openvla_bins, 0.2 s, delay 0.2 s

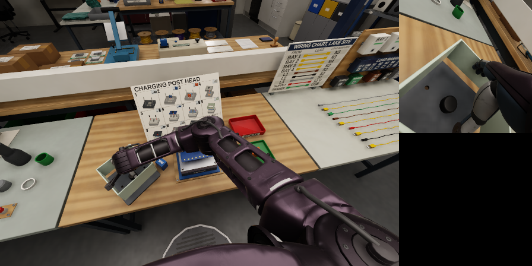R -301 157 601, 2 62 79, -81 -45 38, 81, tips 8 -28 90, 18 110 90, 4 109 92, -11 110 88, -26 105 71. Base. Head -13 52. Camera 642, 0 -62 -78

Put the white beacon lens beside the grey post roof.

128 131 131 128 128 128 255 128 128 128 128 128 128 128 128 128 128 128 128 128 128 128 128 128 128 128 128
